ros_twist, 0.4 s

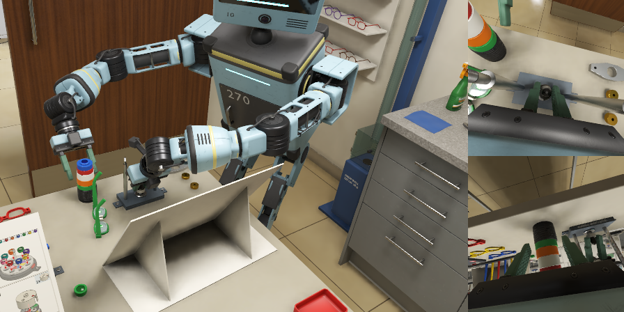R 667 -225 64, 24 66 -71, -93 37 2, 62. L 583 -75 47, -20 -49 -85, -93 37 0, 23. Base. Camera 1400 677 888, -74 -41 -54, -55 83 12

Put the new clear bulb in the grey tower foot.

right_twist: {linear: {x: -0.205, y: 0.031, z: 0.058}, angular: {x: -0.04, y: 0.02, z: -0.06}}
right_gripper: {position: 0.040}
left_twist: {linear: {x: 0.044, y: 0.096, z: 0.086}, angular: {x: 0.00, y: 0.00, z: 0.00}}
left_gripper: {position: 0.014}
cmd_vel: {linear: {x: 0.000, y: 0.000}, angular: {z: 0.000}}
